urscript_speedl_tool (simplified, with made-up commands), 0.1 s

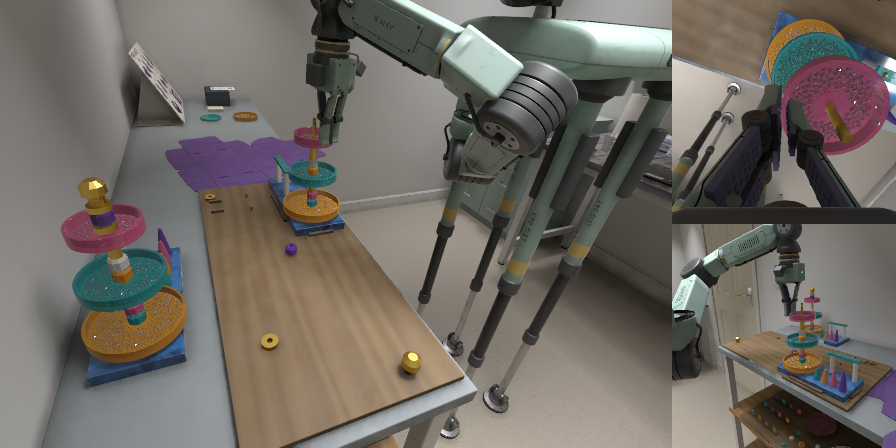R -4 220 689, -1 100 0, -67 -1 74, 3. Base. Camera 450, 4 53 85, 100 -7 0

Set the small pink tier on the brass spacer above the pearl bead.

speedl(in_tool([0.000, 0.000, 0.000, 0.00, 0.00, 0.00]), a=5)
rq_move(197)
set_base([0.000, 0.000, 0.00])
